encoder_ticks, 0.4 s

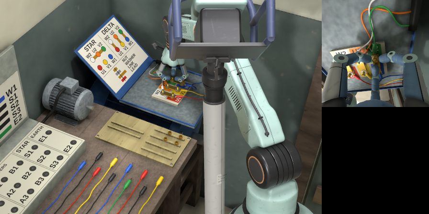R joints -2 43 62 0 63 91, 616 27 28, 1 0 -100, 2 -100 0, 20, tips 0 -18 132, 16 9 132, -15 9 132. Torso joints 166. Base. Camera -847 685 1344, 68 -28 -67, -37 -93 2
2020,2539,2756,2042,2765,3088,20,0,-18,132,16,9,132,-15,9,132,166,0,0,2048

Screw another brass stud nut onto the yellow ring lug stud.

2020,2538,2755,2044,2768,2596,20,0,-19,132,16,9,132,-16,10,133,166,0,0,2048
